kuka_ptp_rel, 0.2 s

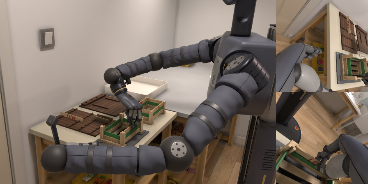R joints 70 19 -82 82 114 -85 -100, 433 11 82, -1 18 -98, -91 40 8, 0, tips 15 39 125, 24 53 126, 7 54 126, -10 42 56, -22 42 51. L joints 46 39 -27 51 106 -91 15, 567 279 112, -50 -83 -26, -81 33 49, 96, tips 15 12 123, 21 -106 124, 4 -106 125, -13 -107 122, -28 -104 102. Torso joints 635. Camera 314 1068 609, 9 -94 -34, -99 -11 4

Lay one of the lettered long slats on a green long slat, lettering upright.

R: PTP_REL {A1 -0.34, A2 -0.10, A3 -0.10, A4 -0.28, A5 -0.27, A6 0.15, A7 -0.32}
